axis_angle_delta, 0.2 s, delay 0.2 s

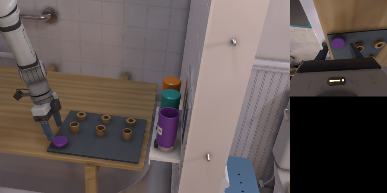R 572 24 68, 5 -23 -97, 98 21 0, 72. Base. Camera -177 -507 735, 83 24 -50, 32 -95 7

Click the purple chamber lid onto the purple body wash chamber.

position: 0.1 -1.2 -3.8; rotation: -0.35 0.94 0.00 0.7
base: 0.0 0.0 0.0
